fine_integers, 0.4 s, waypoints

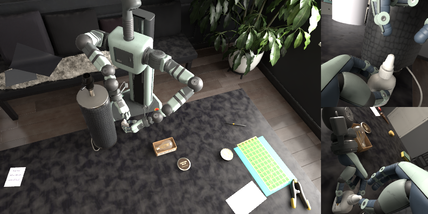R 472 207 143, 0 0 -100, 49 87 0, 27, tips 13 20 105, 20 59 105, 5 59 105, -9 34 55. L 480 209 45, 1 -88 -47, -100 -1 0, 22, tips 14 -22 104, 20 -56 105, 5 -56 105, -8 -37 47. Camera 1054 625 1200, -56 -20 -81, -42 90 7
47214,20663,14337,-7989,-30373,46,2661,1250,1955,10450,1959,5895,10512,532,5858,10486,-858,3385,5545,48036,20930,4486,15638,-15585,9434,2162,1351,-2194,10440,1994,-5597,10537,508,-5636,10467,-841,-3656,4668

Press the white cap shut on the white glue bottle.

47329,20604,13180,-7988,-30376,44,2410,1250,2155,10450,1956,5842,10558,533,5910,10535,-871,3382,5619,47997,20919,4489,15805,-15478,9463,688,1367,-3655,10062,1889,-4808,10335,458,-4990,10216,-838,-3569,4664
